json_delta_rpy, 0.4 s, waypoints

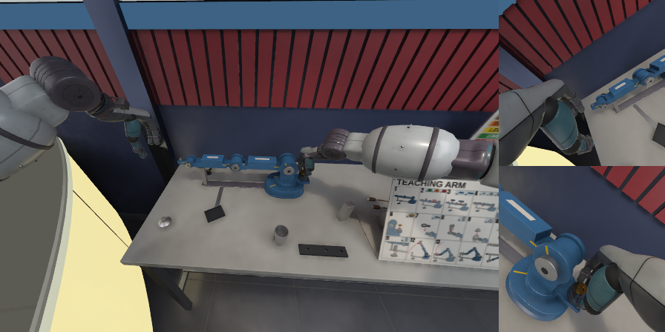R 798 -225 966, 3 0 -100, 99 17 2, 25, tips 20 35 153, 30 81 154, 6 80 154. L 659 379 1174, 0 -1 -100, -100 0 0, 59, tips 22 -18 153, 30 -97 155, 6 -97 155. Base. Head 3 39. Camera 186 4 1482, 78 4 -63, 5 -100 0

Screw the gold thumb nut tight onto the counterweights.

{"right": {"position": {"x": -0.1, "y": -0.9, "z": 0.3}, "rotation": {"roll": 0.5, "pitch": -0.5, "yaw": -0.2}, "grip": 0.06, "thumb": {"thumb_x": 2.7, "thumb_y": 11.7, "thumb_z": -2.9}, "index": {"index_x": -0.7, "index_y": -7.2, "index_z": -1.9}, "middle": {"middle_x": 0.0, "middle_y": -3.3, "middle_z": -1.0}}, "left": {"position": {"x": -0.1, "y": 0.2, "z": -0.7}, "rotation": {"roll": 0.0, "pitch": 0.1, "yaw": 0.0}, "thumb": {"thumb_x": -0.1, "thumb_y": 0.5, "thumb_z": 0.0}, "middle": {"middle_x": 0.1, "middle_y": 0.7, "middle_z": 0.0}}, "base": {"forward": 0.0, "left": -0.1, "turn_left": 0.0}}
